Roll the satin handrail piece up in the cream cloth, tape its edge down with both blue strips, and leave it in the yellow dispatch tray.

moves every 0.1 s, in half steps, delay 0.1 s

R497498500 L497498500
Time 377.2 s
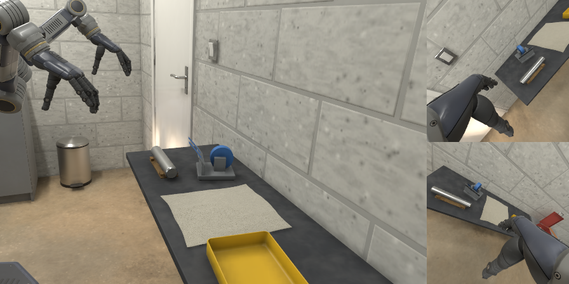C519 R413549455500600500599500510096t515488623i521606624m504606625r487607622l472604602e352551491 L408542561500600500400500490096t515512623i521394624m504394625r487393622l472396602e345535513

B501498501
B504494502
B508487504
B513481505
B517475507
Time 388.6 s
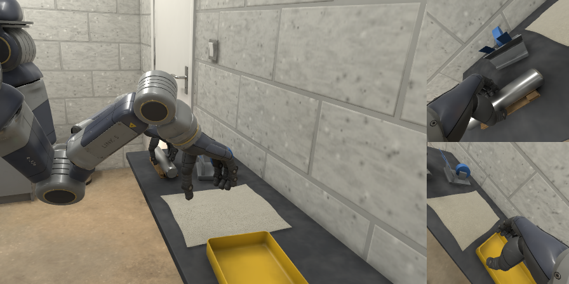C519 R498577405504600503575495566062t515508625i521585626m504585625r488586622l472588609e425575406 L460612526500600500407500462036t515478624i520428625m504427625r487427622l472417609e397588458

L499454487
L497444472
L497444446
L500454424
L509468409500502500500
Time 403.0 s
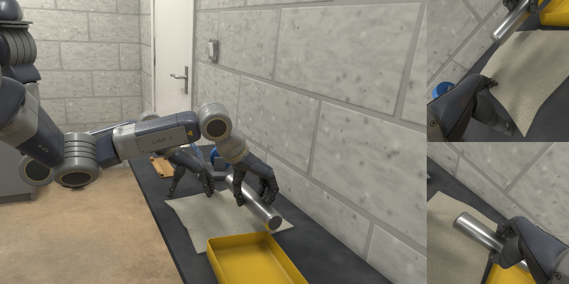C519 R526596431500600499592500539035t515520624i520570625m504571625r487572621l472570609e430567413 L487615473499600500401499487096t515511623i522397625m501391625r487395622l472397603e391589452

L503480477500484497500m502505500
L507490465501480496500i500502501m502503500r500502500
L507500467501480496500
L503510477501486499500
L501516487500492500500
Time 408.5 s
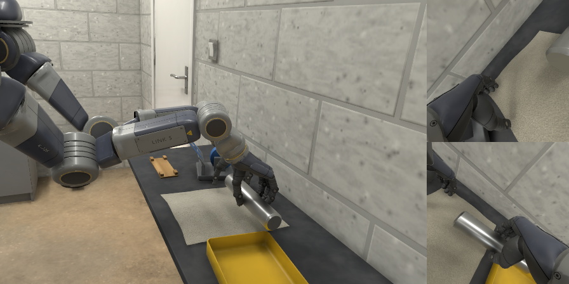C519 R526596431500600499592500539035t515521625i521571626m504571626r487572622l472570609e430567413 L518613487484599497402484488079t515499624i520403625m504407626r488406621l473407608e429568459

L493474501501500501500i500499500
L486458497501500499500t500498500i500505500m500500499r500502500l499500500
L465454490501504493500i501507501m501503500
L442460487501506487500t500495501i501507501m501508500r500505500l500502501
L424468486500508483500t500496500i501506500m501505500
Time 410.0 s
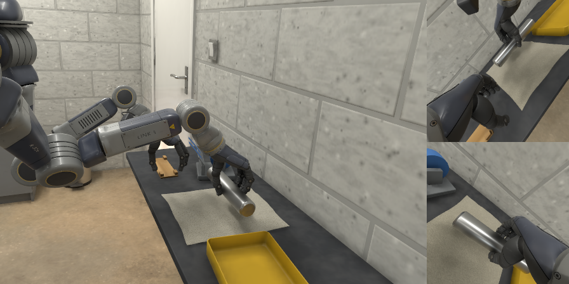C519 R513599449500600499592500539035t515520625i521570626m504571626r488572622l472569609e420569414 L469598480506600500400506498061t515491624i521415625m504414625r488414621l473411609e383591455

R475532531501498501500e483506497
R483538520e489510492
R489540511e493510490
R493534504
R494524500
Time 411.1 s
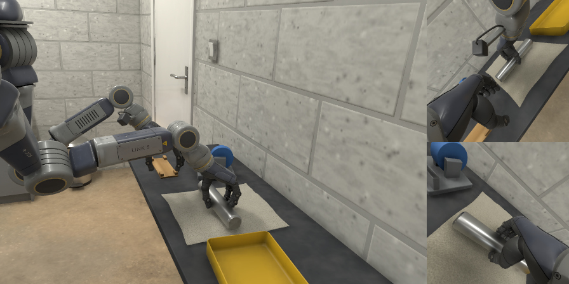C519 R508613456499600500592501540035t515520625i521570626m504571626r488572622l472569609e415572411 L468598480505600500400505498062t515492624i521415625m504414625r488414621l473411609e381591455

R504502499t499520495i499489497m500495498l500498500
R503502500t499507499i500496499m500498499r500499500l500499500
Rt500499500i500501500m500501500r500501500l500501500
Rt500498500i500503500m500503500r500503500l500503500
Rt500498500i500504500m500504500r500504500l500504500
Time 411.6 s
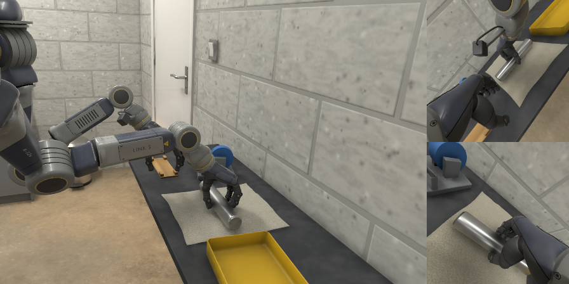C519 R509613457499600500592501540039t516518625i521572626m504572625r488573622l472570609e416572411 L468598480505600500400505498062t515492624i521415625m504414625r488414621l473411609e381591455

Rt500496500i500504500m500505500r500505500l500505500
Rt500493500i500509500m500508500r500508500l500512500
Rt500495500i500507500
hold
hold
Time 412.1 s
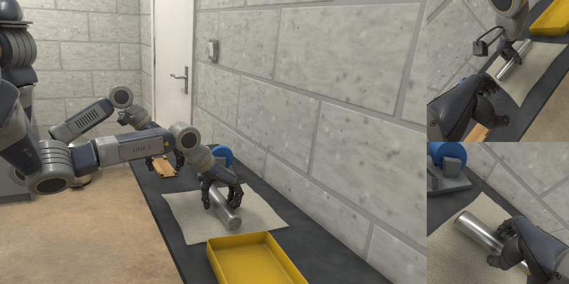C519 R509614457499600500592501540054t515512625i521581626m504581625r488581622l472583609e416572411 L468598480505600500400505498062t515492624i521415625m504414625r488414621l473411609e381591455

R499498499l500501500
R499488499
R499472496t500501500
R496456493
R492446483501496499500t500499500i500501500m500501500r499501499l500501500
R480456463500490497500
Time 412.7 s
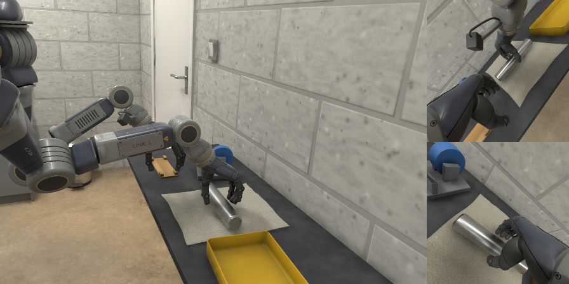C519 R508608456499600500592501540054t515512625i521581626m504581625r488582622l472584609e416571412 L468598480505600500400505498062t515492624i521415625m504414625r488414621l473411609e381591455

R470474439500486497500t500498500i500502500m500502500r500502500l500502500 L500500497
R462490422503480497500e472536455 L504502490
R458500412503478497500t500498500i500502500m500503500r500502500l500502500 L510508482
R456504411501478499500m500502500 L517516472
R458508415501478499500t500498500i500502500m500502500r500502500l500501500 L525524463
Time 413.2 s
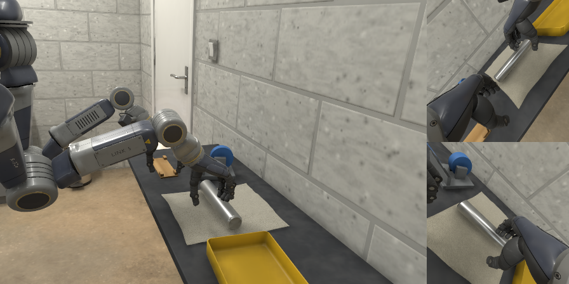C519 R499602437503600502584497555059t515510625i521584626m504584625r488585622l472587609e408582398 L469600478505600500400505498062t515492624i521415625m504414625r488414621l473411609e380591455

R466520432501482499500 L524534465
R476532450501488499500 L518542470
R486542472500494500500e490518445 L510546484501502499500
R494548489e493510462 L503548494
R496542499 L499540499
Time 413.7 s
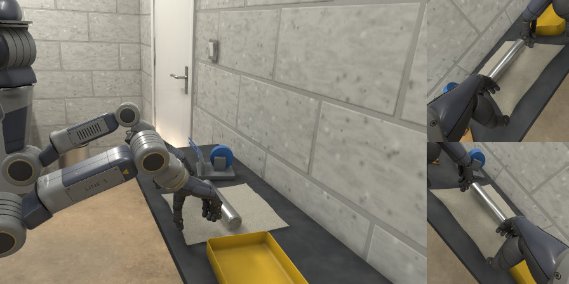C519 R493608423504600503576495565062t515509625i521585626m504585625r488586622l472588609e405588381 L475610471505600500400505499062t515492624i521415625m504414625r488414621l473411609e378591456

R497530500 L497528500
R499518499 L499516499
R499508499 L499510499
R500506500
R500506500
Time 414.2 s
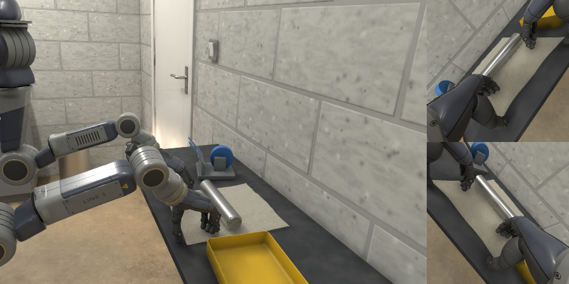C519 R492615423504600503576495565062t515509625i521586626m504586625r488586622l472588609e404589376 L475615470505600500400505499063t514492624i521415625m504415625r488414621l473411609e375591457

L497510500
hold
Rt500501500i500498500m500498500r500498500l500498500 Lt501498501i500501500r500504500l500504500
R500504500t500505500r500495500l500495500 L499508501t501493500i500503500m500502500r500507500l500507500
R501502501t501513499i500494500m500496500r500495500 L500506500t501487500i500506500m500503500
R504502501t501524497i500490499m500494499r500496500l500497500 L503506500t502477498i500510500m500506500r500503500
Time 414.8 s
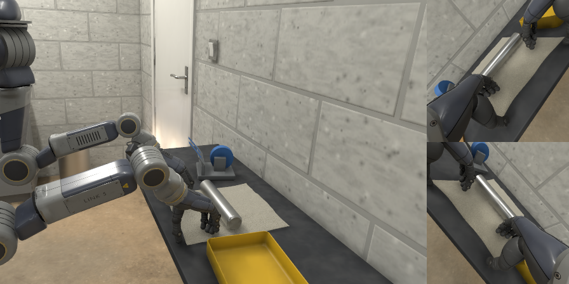C519 R492615423504600503576496565061t515509625i521585626m504585625r488584622l473585609e404589377 L475615470505600500400505499062t514492624i521416625m504415625r488417621l473416609e376591457

R506502503t502526496i500488499m500492499r500497500l500497500 L506506500t502474497i500511499m500507499r500501500l500501500
R504500504t501522495i500486498m500489499r500493500l500493500 L506506500t503469493i500514498m500510498r500504500l500503500
R503500503t500511497m500490499r500491500l500491500 L503504500t502475493i499516497m500512498r500508500l500508500
R501500501t499501500m500492499r500490500l500491500 L500502500t501490497i499512498m500510499r500509500l500509500
R501498501t499496502i500497500m500495500r500493500l500493500 L500502500t499502502i500506500m500508500r500508500l500509500
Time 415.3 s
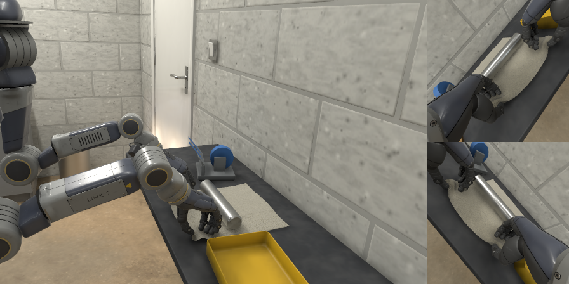C519 R494616425504600503576495565018t517539620i521570624m504573624r488575622l473576609e405589379 L477616470506600500400506499017t517459619i521431624m504425624r488424622l473422609e376591457

R501498501t499493503i500499501m500498501r500497500l500497500 L500502500t499508504r500507500l500507500
R503500503t499487503i500502501r500501500l500501500 L501502501t499508504i500500501r500506500l500505500
R503500503t499489503i500503501 L503502500t499506503i500499501m500503501r500505500l500504500
R503500503t500495502i500500501m500498501r500499500l500499500 L503502500t499502501i500499501m500503501r500504500l500503500
R504500504t501506499i500499500m500499500r500495500l500495500 L504502501m500503500r500503500l500503500
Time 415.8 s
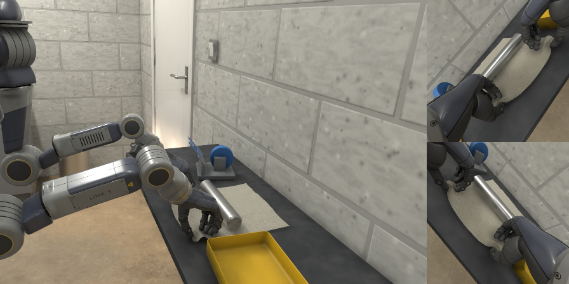C519 R495615425504600503576495565027t515526624i521568625m504569625r488570622l473572609e405588381 L478616470506600500400506499015t516466623i520438624m504432625r488436622l473434609e378591456

R504500504t502517496i500493498m500497499r500494500l500494500 L504504501t500498499i500501500m500503500r500503500l500503500
R504502504t503527491i500488496m500494498r500495500l500495500 L504504501t501492498i500503500m500504500l500503500
R503500503t502525490i499487496m500494498 L504502501t501488496i500504499m500504499
R503500503i499489497m500494498r500498500l500498500 L503502500t502480492i500508497m500506498r500501500l500502500
R503500503t501515493r500498500l500498500 L503502500t502480491i500510496m500506498r500502500
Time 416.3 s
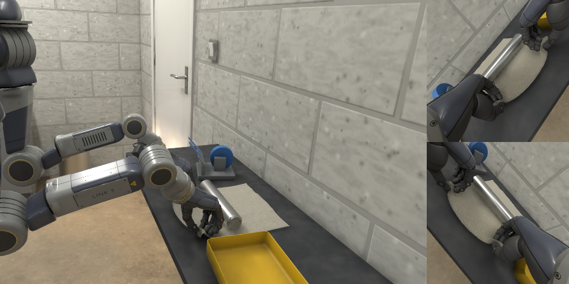C519 R496616426504600503576495565004t517543620i521561623m504563623r488563622l473565609e406588383 L480616470506600500400506499005t516460621i520442623m504438624r488440622l473438609e380591456

R503498503t502516493i500488497m501495499r500497500l500498500 L503502500t502481492
R503498503i500488496m501495499l500498500 L504500501m500505499r500502500l500501500
R503500503t502517492i500487496m500494499r500497500l500497500 L504500501t502481491i499511497m500505499l500502500
R503500503t501518491i499486495m500493498 L506500500t501480491i499512496m500505499r500502500
R503498503r500498500l500498500 Ll500502500
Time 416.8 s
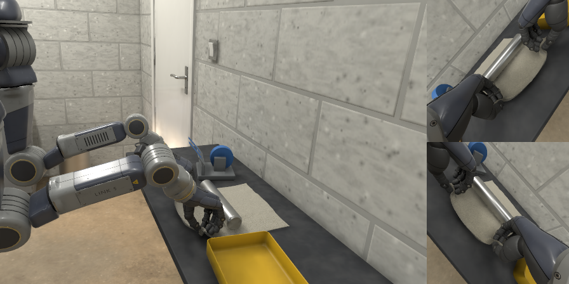C519 R497615427504600503576495565003t517543621i521561624m504561624r488559622l473561609e406587385 L481616470506600500400506499001t517458621i521442624m504442623r488442621l473440609e381591455

Rt502519491 L503500500t502479490i500513495m501505498r500502500l500502500
R500498500t502519491l500499500 Lt502478490r500502500l500502500
Li499514495m500506498
Rt502519491i500485495m500493498r500499500
R500498500l500499500 L500498500m500506498r500501500l500501500
R504494499501500501500t502520491 L501494504499498501500t502477489i499515495l500502500
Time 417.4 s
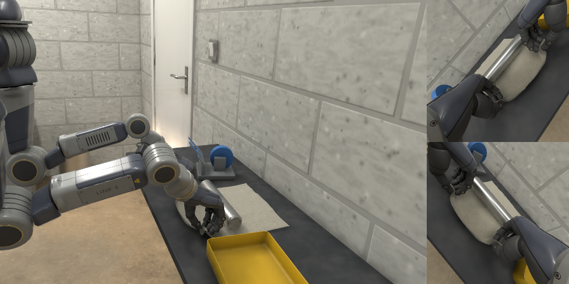C519 R497615428504600503576495565003t517543621i520561624m504561624r488558622l473559609e407587386 L481616470506600500400506499001t517458622i521442624m504443624r488445621l473443609e382591455

R507486499501502504500i499484494m501493497r500499500l500499500 L504486507497496503500m501506498r500501500
R511476497499504507500t502521490m501492497l500499500 L508474511497494506500m501507498r500501500
R514468494499506507500r500499500 L508466514496494507500t502476488i500516494r500502500l500501500
R511472494500506506500 L507472513496494504500m500507497
R508480494499504504500 L503480508497496503500t502475488i499516494m500507497l500501500
